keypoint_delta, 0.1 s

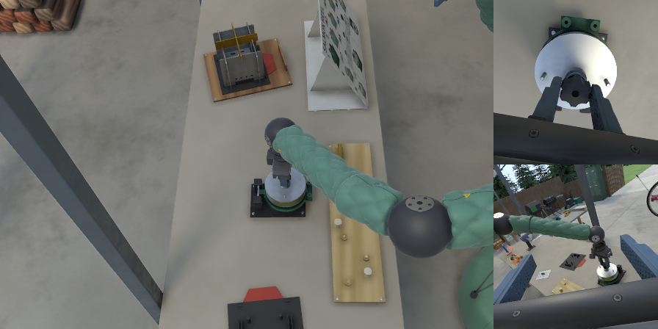R 334 923 1091, -74 7 -67, -66 12 75, 110. L -28 1337 831, 0 100 0, -16 0 -99, 36. Camera 1484, -9 83 55, 99 10 0

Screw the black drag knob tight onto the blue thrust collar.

R500500500 L499500500498500540503500462
